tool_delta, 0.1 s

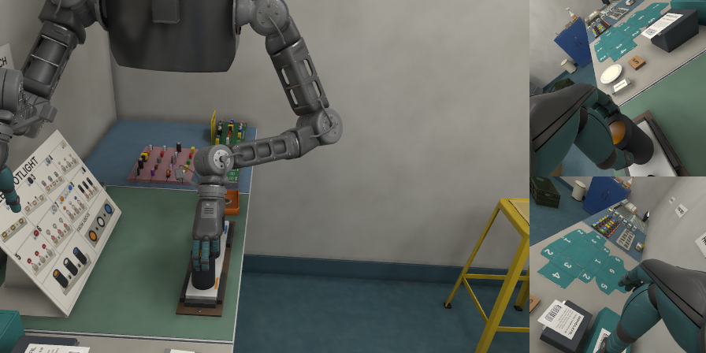R -409 463 634, 0 100 0, -3 0 -100, 96, tips 15 -12 123, 21 106 124, 4 106 125, -13 107 122. L -107 699 869, 0 100 1, 0 -1 100, 48, tips 15 -14 124, 24 -77 125, 6 -76 125, -10 -41 58. Base. Camera 1626, 2 48 87, 100 -5 0

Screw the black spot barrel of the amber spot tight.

R500500500 L502500500500501558485t502467492i498517496m500517494r500500500
